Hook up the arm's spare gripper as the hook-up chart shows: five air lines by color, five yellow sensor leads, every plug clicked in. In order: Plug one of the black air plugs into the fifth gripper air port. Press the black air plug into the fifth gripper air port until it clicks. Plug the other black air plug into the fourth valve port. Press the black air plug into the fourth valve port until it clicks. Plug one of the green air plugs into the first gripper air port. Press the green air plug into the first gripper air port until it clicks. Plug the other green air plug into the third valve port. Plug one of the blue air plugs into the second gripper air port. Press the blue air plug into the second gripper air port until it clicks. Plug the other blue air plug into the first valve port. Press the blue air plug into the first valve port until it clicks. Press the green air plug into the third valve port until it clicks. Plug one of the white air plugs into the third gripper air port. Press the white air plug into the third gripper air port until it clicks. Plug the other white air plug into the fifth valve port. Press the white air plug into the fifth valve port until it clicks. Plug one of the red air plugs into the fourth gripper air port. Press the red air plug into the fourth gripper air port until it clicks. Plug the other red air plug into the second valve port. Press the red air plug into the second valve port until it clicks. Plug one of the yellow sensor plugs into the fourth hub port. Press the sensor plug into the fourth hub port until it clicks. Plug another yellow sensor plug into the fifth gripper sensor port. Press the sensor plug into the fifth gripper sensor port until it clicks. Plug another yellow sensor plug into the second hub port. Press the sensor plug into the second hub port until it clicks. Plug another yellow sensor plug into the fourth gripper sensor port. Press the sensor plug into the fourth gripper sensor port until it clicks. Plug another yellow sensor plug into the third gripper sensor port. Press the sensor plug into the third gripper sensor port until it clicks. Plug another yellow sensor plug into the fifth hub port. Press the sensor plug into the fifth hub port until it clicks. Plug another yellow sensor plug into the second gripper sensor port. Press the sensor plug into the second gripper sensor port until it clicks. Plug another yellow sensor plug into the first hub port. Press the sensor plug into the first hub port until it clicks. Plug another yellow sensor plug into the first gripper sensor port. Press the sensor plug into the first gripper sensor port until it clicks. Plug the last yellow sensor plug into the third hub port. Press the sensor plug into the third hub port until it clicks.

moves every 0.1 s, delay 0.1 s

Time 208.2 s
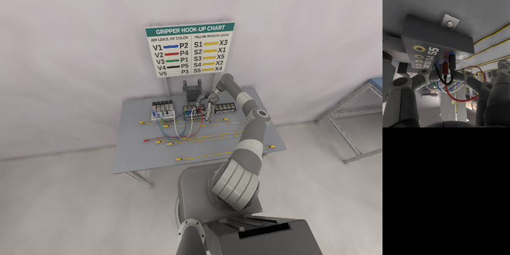C559 R516709416437568463549498413019t500478658i530620661m500520660r470620660e584645348

R497498499502500495500t500499500i500504497r500502498
Rt500501500m500499500
R500500500500500499500
hold
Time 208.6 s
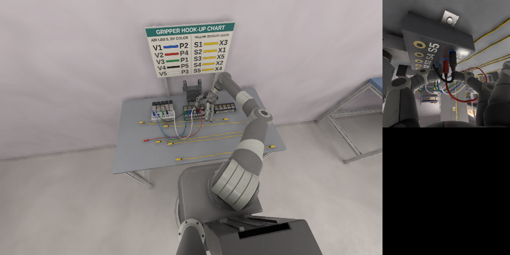C559 R515709416441573465548497413021t500476658i530625657m500520660r470624657e585643347

Rt500501500
Rt500505500m500495500
hold
Rm500495500
Rt500504500m500495500
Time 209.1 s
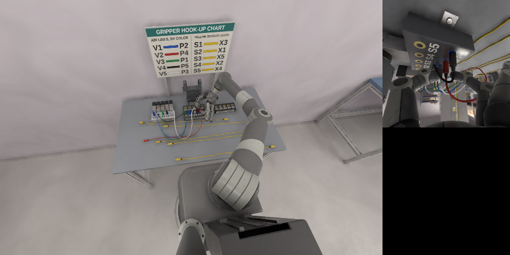C559 R515709416442573465548496413016t500479658i530625657m500518660r470624657e585643348

Rm500495500
Rt500504500m500498500
Rt500503498i500499501m500494497r500500501
Rt500508495i500496503m500485492r500497503
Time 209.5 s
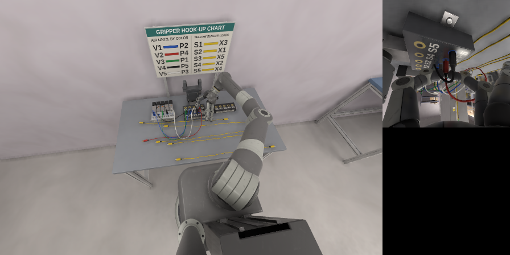C559 R515709416442573465548496413007t500483659i530625657m500514661r470624657e585643348

Rt500514491i500492507m500477485r500493506
Rt500515491m500475484r500491507
Rt500515490i500492506m500475483r500491507
Rt500514491i500492506m500477485r500495504
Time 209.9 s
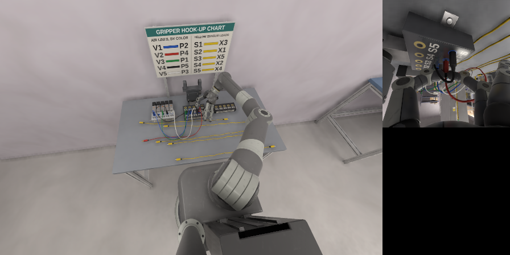C559 R515709416442573465548496413005t500484658i530618663m500512660r470613667e585643348

Rt500511493i500492506m500482489r500495503
Rt500508495i500492505m500486492r500497502
Ri500492505
R501501500i500496503r500497502
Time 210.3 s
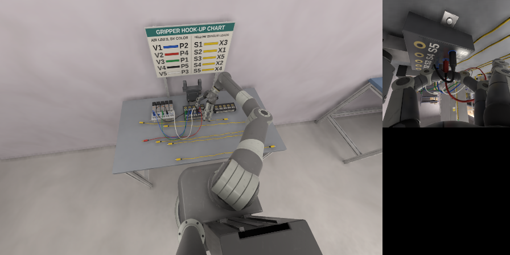C559 R515709416442573465548496413005t500484658i530608670m500512660r470607671e585643348

R501503500i500495503r500499500
R500506500t500509495i500496502m500485491r500501499
R500509500t500511494i500499500m500482490r500500499
R500511500t500513493i500499500m500479488r500497502
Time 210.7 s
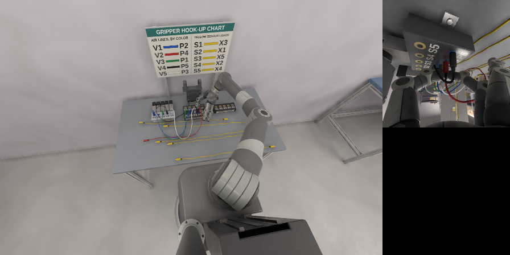C559 R515709417442573465548497413005t500484658i530603673m500512660r470605672e585643348

R500513499t500514492i500498501m500477486r500495503
R500511499t500516491i500496502m500474484r500494503
Rt500517490i500496502m500472482r500498501
R500506499m500472481r500498500
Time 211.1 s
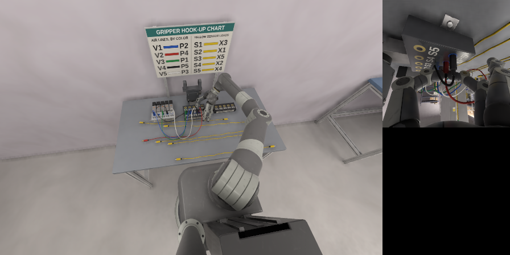C559 R515711417441573465548497412005t500484657i530600674m500513660r470600674e584644348

R500503499i500497501r500498501
R500501499r500497501
R500499499i500497501r500496502
R500499500
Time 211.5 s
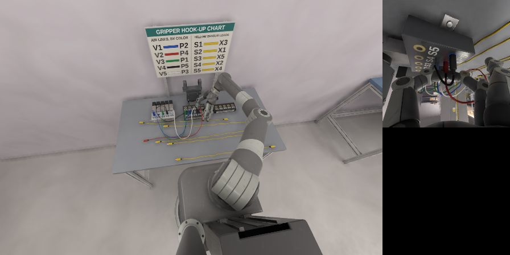C559 R516710416442573465548497413005t500484658i530596676m500512660r470598675e585643347

Rt500516490i500498501m500474483r500496501
Rt500513492i500496502m500479487r500496502
Rt500510495i500494502m500484491r500495502
Rt500509495i500497501m500486492r500497501
Rt500504497i500508496m500492495r500508496
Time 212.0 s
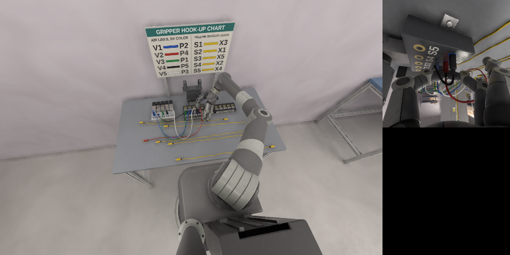C559 R516710416442573465548496413005t500484658i530591678m500512661r470592678e585643348

Rt500496500i500521489m500503498r500520489
Rt500492501i500523487m500510499r500525486
Rt500491501i500518489m500511500r500524484
Rt500492500i500515490m500509501r500517488
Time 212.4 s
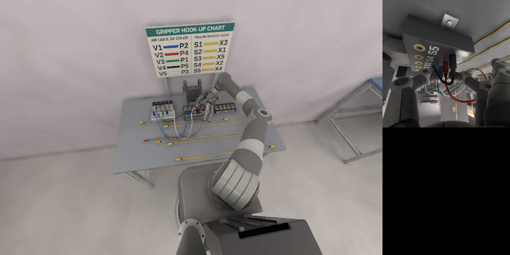C559 R515710416442573465548496413010t500481658i530607669m500515659r470608669e585643348

Rt500494499i500511492m500504500
Rt500496499i500508493m500501500
hold
R501499500i500501499m500499500
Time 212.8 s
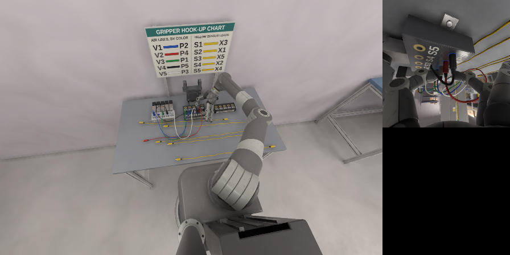C559 R516710416442573465548496413026t500474657i530624658m500523660r470624657e585643348

R502498501i500505496
R505496503t500501500i500505496
R508493505t500502500i500503497
R511489507t500503500
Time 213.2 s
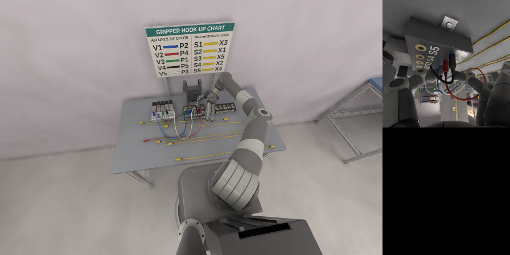C559 R517709417442573465548496413026t500473657i530625656m500522660r470624657e585642348

R514484509e498492504
R516478510i500503498e496496505
R516472510e497492505
R513468507i500502498e501485504
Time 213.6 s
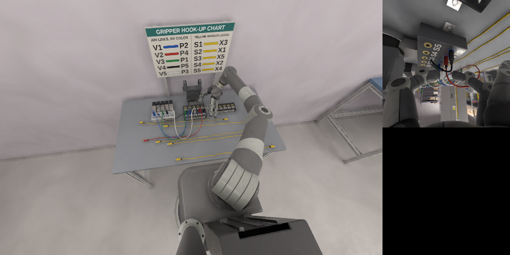C559 R523700421442573465548496413024t500475657i530623658m500522660r470624657e584639349

R506465503e503487502
R494470496499501500500e506495497
R482477489499502500500e510499494
R470487482499502500500e512503491
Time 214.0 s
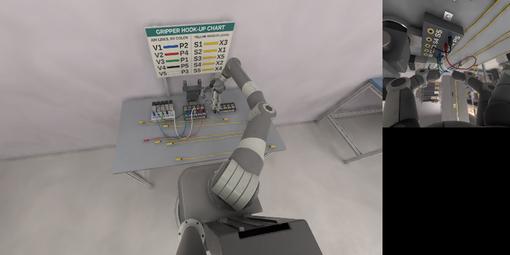C559 R524687421441573465547496412024t500475657i530625657m500522660r470624657e586635349

R462496477499503500500e511508491
R457501474498503500500e508511491
R456502473498504500500e506513492
R454502472499504500500e503515493
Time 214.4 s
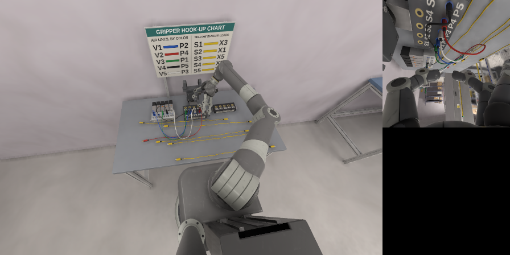C559 R507685411441573467543494410024t500475657i530625657m500522660r470625657e591637345

R454502472499504501500
R455502473499504501500
R456503473499504500500e496510500
R455503472498504500500e494505503
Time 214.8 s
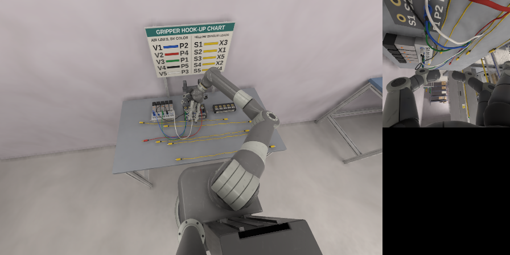C559 R489686400439573470537493408024t500475657i530625657m500522660r470625657e591642343

R454502473498504500500e493502504
R455502473499504500500e491503505
R455503473499504501500e489502507
R455502473499504501500e489490511
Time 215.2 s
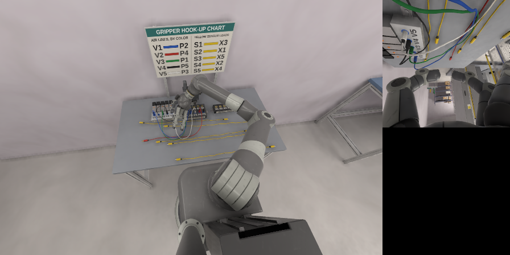C559 R466687386438573472531490405024t500475657i530625657m500522660r470625657e588644345

R455502473499504500500e486489513
R456503473499504500500e482496512
R456504474499504500500e480501511
R459508476500504500500e477503511
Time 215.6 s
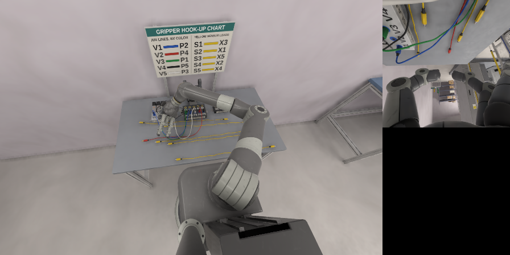C559 R446688374436573474525488404024t500475657i530625657m500522660r470625657e581641351

R463514478500503500500e477507509
R469521481500502501500
R474527484500502501500
R478532487500502500500e483519500
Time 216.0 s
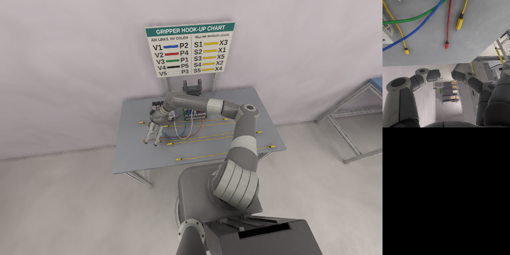C559 R430695365435572476521487403024t500475657i530625657m500522660r470625657e571643355

R481535490500502500500e484519499
R484533491500502500500e487511501
R488527493e489500504
R492519496500501500500e492496504
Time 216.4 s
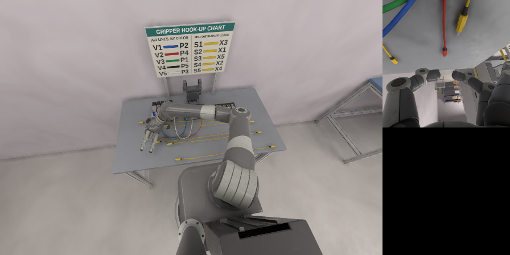C559 R422709359435572477519486403024t500475657i530625657m500522660r470625657e564649355

R495513498e494494504
hold
hold
R501500500
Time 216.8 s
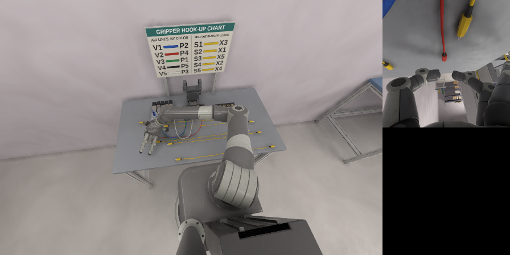C559 R420714358435572477518486403024t500475657i530625657m500522660r470625657e561648357

hold
R500501500
R500503500
R500507500
R500511500
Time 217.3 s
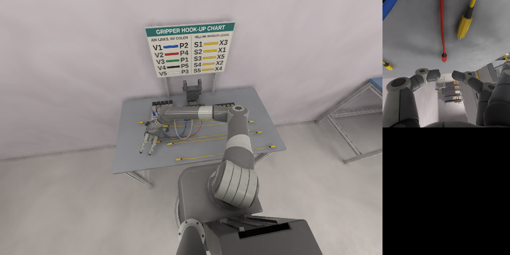C559 R420715359435573478518486403024t500475657i530625657m500522660r470625657e561648357

R500514500
R500516499
R501516499e498504499
R501513500e498497502
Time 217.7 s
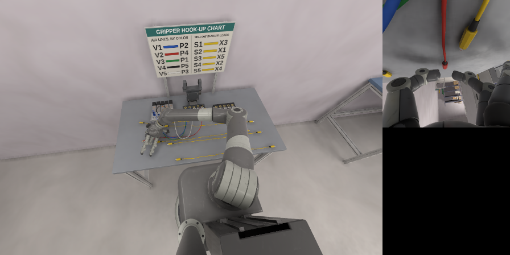C559 R420721358435572477518486403024t500475657i530625657m500522660r470625657e560651356

R500509500e498494503
R500505500e498498501
R500503500
Rt500500501
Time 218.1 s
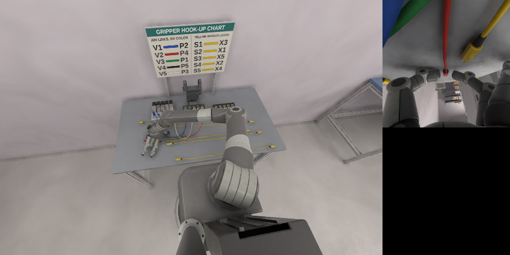C559 R420725358435572478518486403023t500475657i530625657m500522660r470625657e559650356

R501503499
Rt500499502
hold
Rt500504501m500495500
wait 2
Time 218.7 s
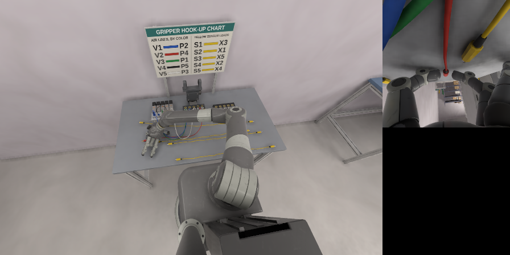C559 R420725359435572478518487403022t500476657i530625657m500522660r470625657e560650356

Rt500503501m500495500
Rt500502501m500495500
Rt500502501
Rt500503500m500495500
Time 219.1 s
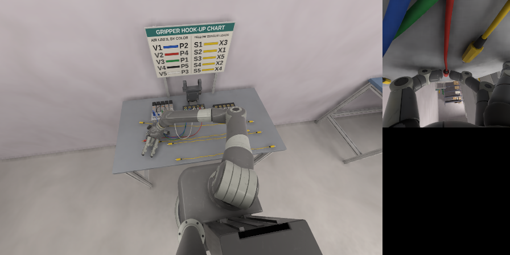C559 R420725359435572478518487403011t500481657i530625657m500515660r470625657e560650356

Rt500503500m500495500
Rt500504500m500500501
Rt500501499i500499501m500496497r500499501
Rt500501499i500496504m500495497r500497502
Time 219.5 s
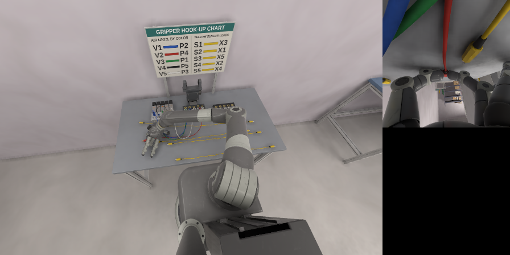C559 R420725359435572478518487403006t500482657i530625657m500512661r470625657e560650356

Rt500502499i500494505m500493496r500496503
Rt500503499i500495504m500493497r500496504
Rt500504499m500492496r500494505
Ri500495504m500492496r500494505
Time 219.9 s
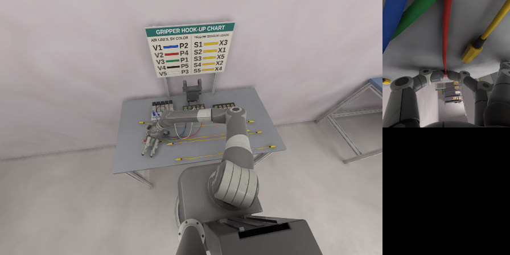C559 R420725359435572478518486403006t500482657i530621660m500512660r470621660e559650356

R500499499t500505498i500493505m500491495
R500495499i500493505m500490495r500497502
R499488501501500499500t500506498i500494505m500490495r500497502
R500481503501499497500t500507497i500496503m500489494r500497502
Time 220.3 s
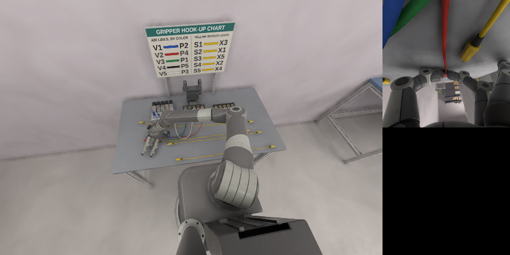C559 R421724358435573477518486403006t500482657i530616664m500511660r470615665e560649357

R502474506503498494500t500508496i500495503m500489494r500496503e492469512
R502468509504497490500t500509495i500496503m500487493r500494504e487459514
R502463512506496487500i500494504r500494504
R503461515507496484500t500509495i500495503m500486492
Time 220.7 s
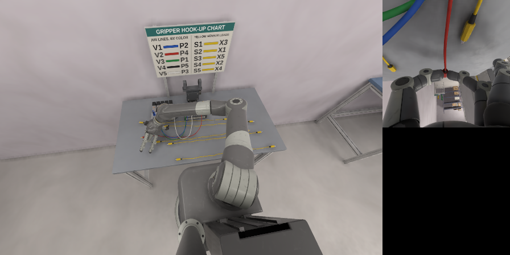C559 R421713361443579479520489403005t500483658i530610668m500511660r470611668e556636361

R504463516507495483500t500510494i500497501m500485491r500497502
R503467516507495483500i500499500r500498501e467450504
R504474518507495483500t500511494m500484490e463460501
R504482520507495482500m500483490e462464498
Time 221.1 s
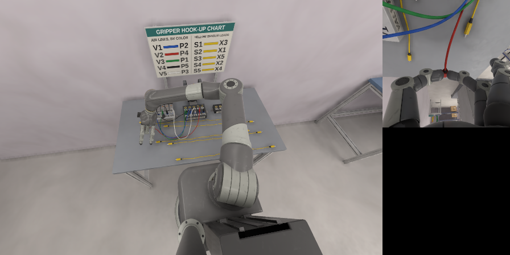C559 R423697368464592486524494403005t500483658i530606670m500511660r470606671e544611365

R505490522507495482500t500512493i500499501m500482489e461471496
R505495522508495482500e460480495
R506498522508496482500i500498501m500481488r500499501
R506498523508496483500
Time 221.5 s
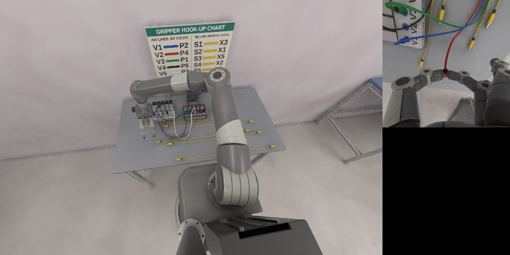C559 R426692377490599495531498405005t500483658i530606671m500511660r470605671e527599364

R506498523508495483500t500513492i500498501m500479487r500497501
R506498522508495482500
R506498523508495482500t500514491i500498501m500478485
R506499523508495483500t500515491i500497502r500498501
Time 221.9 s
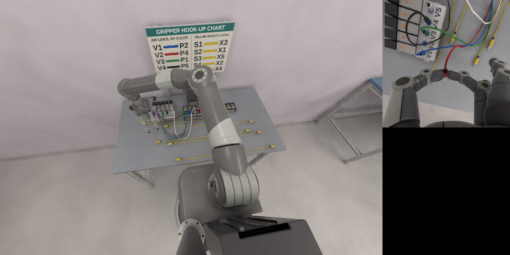C559 R429691388516598507537500407005t500483658i530604672m500511661r470602672e510594360

R507500522508495483500e464509489
R507500522509495482500t500516490i500497502m500476484r500497502e465513488
R507500522509496482500
R506500522508496483500t500516489i500497501m500475482r500497501
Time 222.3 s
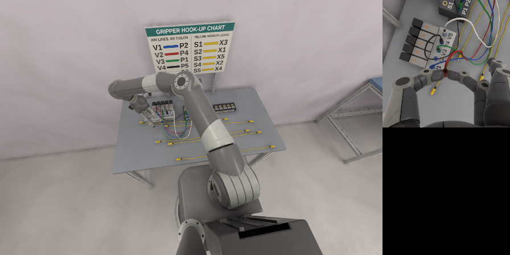C559 R433690398539590520544500410005t500483658i530601674m500511661r470601673e495597355

R506504520508495484500
R506508517508495485500t500517488i500497501m500474481r500498501
R504516512506496487500
R502522508505497489500i500498501m500473480r500498501
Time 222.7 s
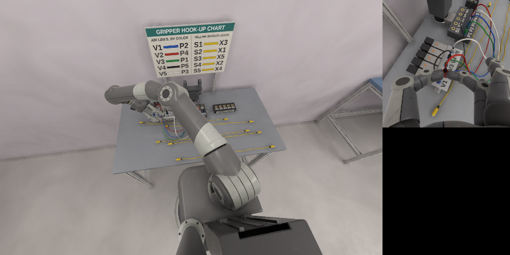C559 R436691407558575532550499413005t500483658i530597675m500511661r470597675e481605349

R501526504505497492500
R501525501504498494500
R501519500502499496500t500516489i500498501m500475483r500498501
R500513499501499498500t500513492i500495502m500480487r500496502
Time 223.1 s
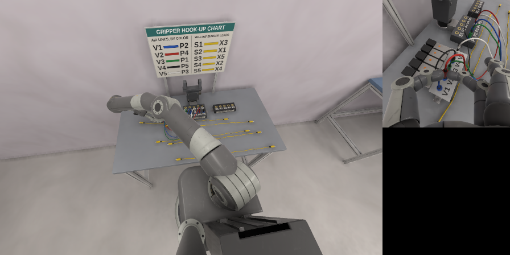C559 R436701409566565538552497415005t500483658i530596676m500511661r470596676e473618343

R500506499501499499500t500510495i500494503m500484491r500494503
Rt500510494i500497501r500497501
R500501500t500512493i500501500m500481488r500501500
Rt500514492m500479487
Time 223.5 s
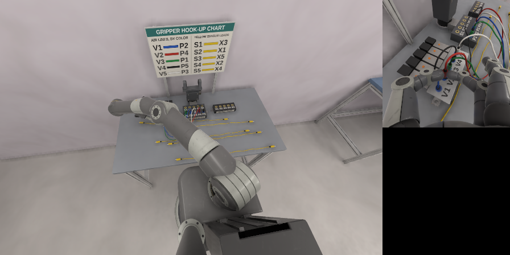C559 R436705409567563540553497415005t500483659i530591678m500511661r470591678e471622342

Rt500516490i500503499m500475483r500503499
R500500500t500518489m500473481
R500497500t500519488m500471480
R500494500
R500491500t500516490i500499500m500476484r500499500
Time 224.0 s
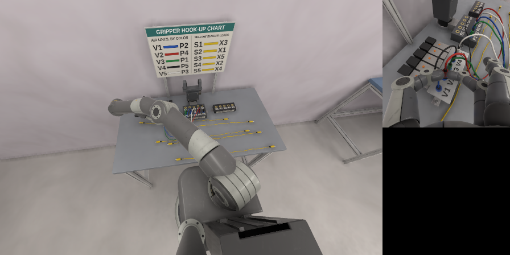C559 R436704409567563540553497415004t500483659i530594677m500511661r470594677e472621342

R500488500t500513492i500496501m500480487r500496502
R500486500t500511494i500497501m500484491r500497501
R501487500i500499500r500499500e504494504
R501490500i500502499r500502499
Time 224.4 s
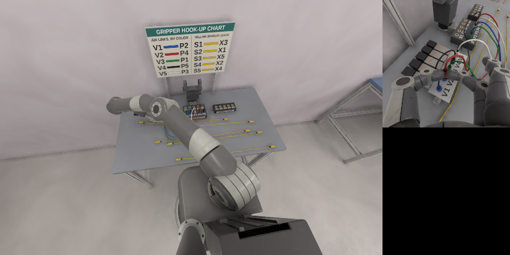C559 R436699409567563540553497415004t500483659i530591678m500511662r470591678e473617343

R500493501
hold
hold
Ri500502500m500484490r500501499
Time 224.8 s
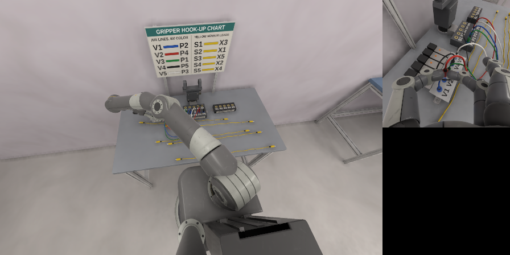C559 R436696409567563540553497415004t500483660i530592677m500511662r470593677e473615344

hold
hold
R499503499501500499500
R498506498502500498500
R496510497503500498500
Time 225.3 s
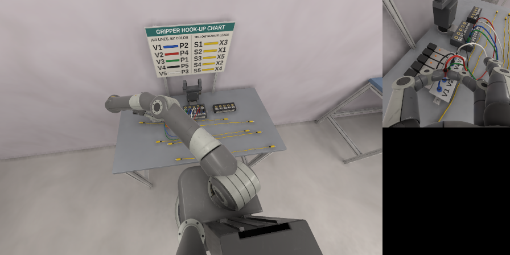C559 R436697409567562540553497415004t500483660i530594677m500511662r470594676e473616343

R496512497503500497500
R497513497503500497500
R497512498
R498510499501499500500
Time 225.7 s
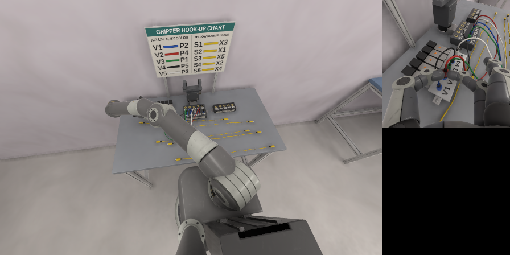C559 R435701408570558542553498415004t500483660i530594677m500511662r470594676e468623339

R500509499t500511493m500482489
R500509499t500513492m500480487r500501500
R499508500t500515491m500477485
R500506500t500517489m500475482
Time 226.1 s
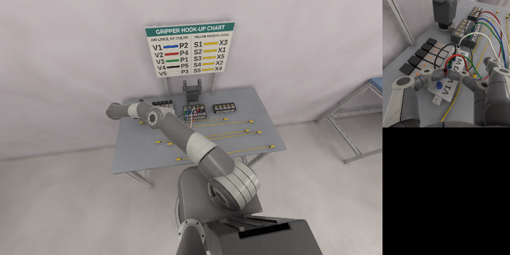C559 R434705408570557544553500415004t500483660i530594677m500511662r470594676e467626338

R502505500t500518488m500472480
R504503501t500520487m500470478
R505503502
R506503503
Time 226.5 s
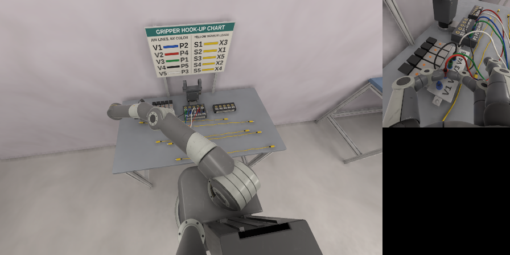C559 R435706409569557544553500415004t500484660i530594677m500511662r470595676e468627338

R506502504
R507502504
R507501504
R505500503
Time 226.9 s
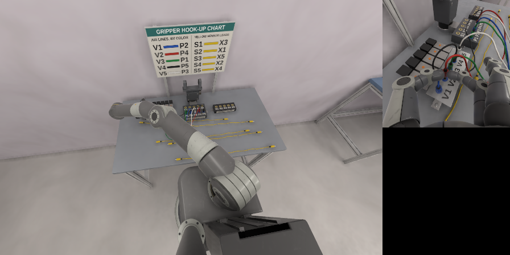C559 R437707410569557544554499416004t500484660i530594677m500511662r470595676e470625340

R503500502t500518488m500472480r500499501
R501500500t500515490i500497501m500477485r500496502
R498500499t500512493i500496501m500482489r500494502
R497500498t500511493i500497501m500483490r500497501
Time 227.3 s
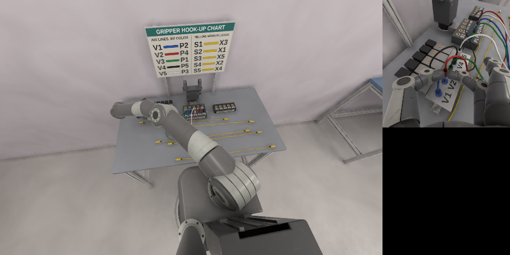C559 R439707411569557543553499416004t500484660i530594677m500511662r470595676e471625341

R496500497i500501500r500501500
R496500497i500502499r500503499
R496500497
hold
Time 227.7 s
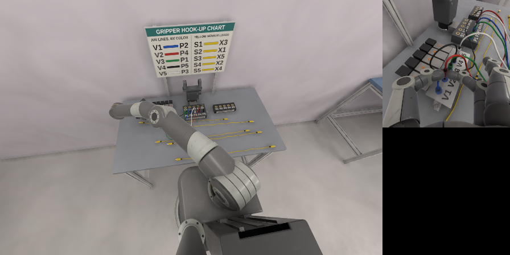C559 R437707410570557543553499415004t500484660i530593677m500511662r470593677e469626339

R497499498i500502499m500482489r500502499
Rt500514491m500479487
Rt500515490m500477485
Rt500517489m500475483
